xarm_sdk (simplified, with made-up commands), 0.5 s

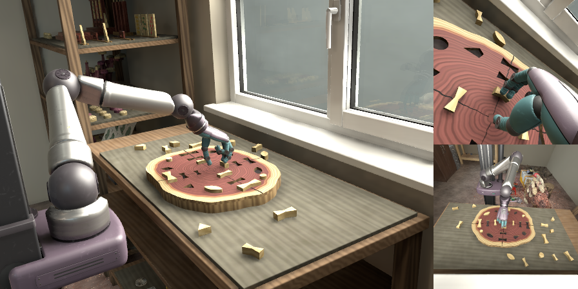R 564 211 76, 0 0 -100, 99 -11 0, 38, tips 15 20 124, 23 73 125, 7 73 125, -10 40 66, -21 39 60. Base. Camera -94 -978 582, 46 83 -31, 86 -50 -6
arm.set_servo_cartesian([564.2, 210.8, 76.3, 179.9, -0.3, 83.6])
arm.set_gripper_position(334)
arm.move_thumb(15.2, 20.2, 124.2)
arm.move_index(23.5, 72.9, 125.1)
arm.move_middle(6.6, 72.9, 124.9)
arm.move_ring(-10.0, 39.9, 65.6)
arm.move_little(-21.5, 39.3, 59.5)
base.move(0.0, 0.0, 0.0)

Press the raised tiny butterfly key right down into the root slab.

arm.set_servo_cartesian([563.6, 210.8, 54.9, 179.9, -0.2, 83.6])
arm.set_gripper_position(336)
arm.move_thumb(15.3, 20.0, 124.1)
arm.move_index(24.2, 74.0, 125.1)
arm.move_middle(6.6, 73.9, 124.9)
arm.move_ring(-10.0, 40.0, 65.9)
arm.move_little(-21.5, 39.3, 59.8)
base.move(0.1, -0.1, 0.0)
